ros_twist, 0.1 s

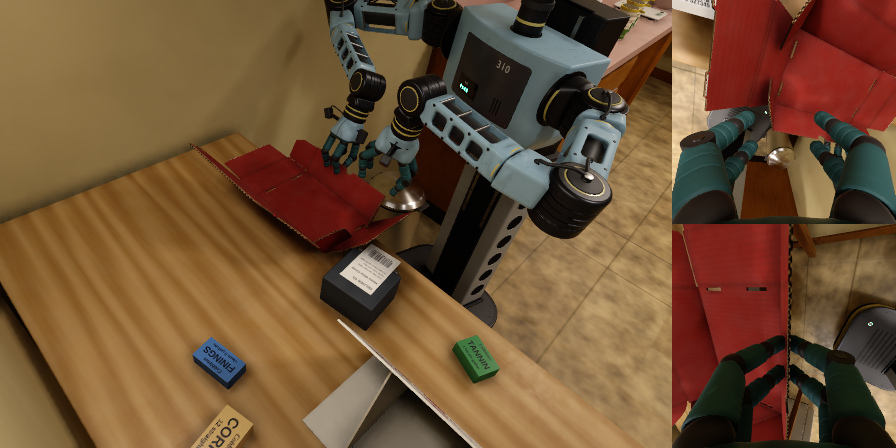R 397 -147 837, 36 10 -93, -89 -25 -37, 0, tips 19 -4 130, 19 9 130, -19 9 130, -19 -5 130. L 395 45 947, 5 -19 -98, 56 -81 18, 61, tips 19 39 131, 19 -38 131, -19 -38 131, -19 38 131. Base. Camera 912 633 1541, -41 -58 -70, -87 48 11

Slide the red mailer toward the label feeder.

right_twist: {linear: {x: 0.000, y: 0.000, z: 0.000}, angular: {x: 0.00, y: 0.00, z: 0.00}}
right_gripper: {position: 0.001}
right_thumb: {thumb_x: 0.000, thumb_y: -0.020, thumb_z: 0.001}
right_index: {index_x: 0.000, index_y: 0.024, index_z: -0.003}
right_middle: {middle_x: 0.000, middle_y: 0.019, middle_z: 0.001}
right_ring: {ring_x: 0.000, ring_y: -0.030, ring_z: 0.001}
left_twist: {linear: {x: 0.047, y: -0.042, z: -0.005}, angular: {x: 0.13, y: 0.09, z: 0.70}}
left_gripper: {position: 0.068}
left_thumb: {thumb_x: 0.000, thumb_y: 0.000, thumb_z: 0.000}
left_index: {index_x: 0.000, index_y: 0.000, index_z: 0.000}
left_middle: {middle_x: 0.000, middle_y: 0.000, middle_z: 0.000}
left_ring: {ring_x: 0.000, ring_y: 0.000, ring_z: 0.000}
cmd_vel: {linear: {x: 0.000, y: 0.000}, angular: {z: 0.00}}
